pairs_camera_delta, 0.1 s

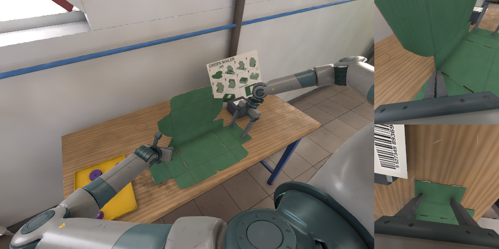R 286 35 1019, -30 80 52, 48 60 -64, 90. L -87 126 910, 29 1 96, 94 16 -28, 2. Base. Camera 762, -3 -72 -70

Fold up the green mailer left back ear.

R: position x=+2 y=+13 z=+9 rotation rx=+0.2 ry=-0.2 rz=-0.5 grip=+1 | L: position x=+11 y=+1 z=+0 rotation rx=-0.9 ry=-9.0 rz=-8.7 grip=-2 | base forward=+0 left=+0 turn_left=+0.0
